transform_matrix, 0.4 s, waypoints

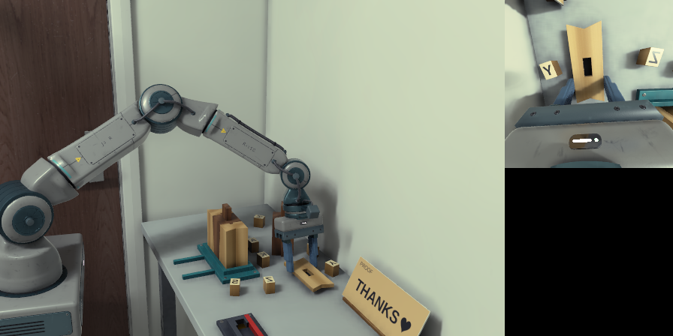R 689 -39 26, 4 -23 -97, -98 -19 0, 55. Camera 257 -1215 703, 24 91 -33, 97 -25 1
matrix: 0.188 -0.981 0.041 0.689 -0.953 -0.193 -0.232 -0.039 0.236 0.005 -0.972 0.026; gripper: 0.055

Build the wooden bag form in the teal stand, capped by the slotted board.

matrix: 0.165 -0.985 0.053 0.659 -0.956 -0.173 -0.237 -0.017 0.243 -0.012 -0.970 0.178; gripper: 0.043
